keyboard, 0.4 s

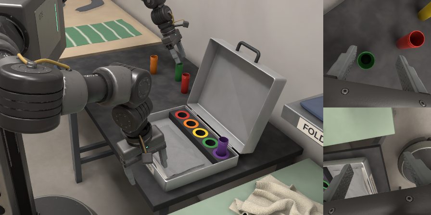R 2 670 717, 20 97 11, -85 23 -47, 85. L 128 736 1544, 46 87 -19, -37 -1 -93, 66. Base. Camera 863, 3 55 84, 100 -6 0

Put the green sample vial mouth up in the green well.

L> d2 f6 w11
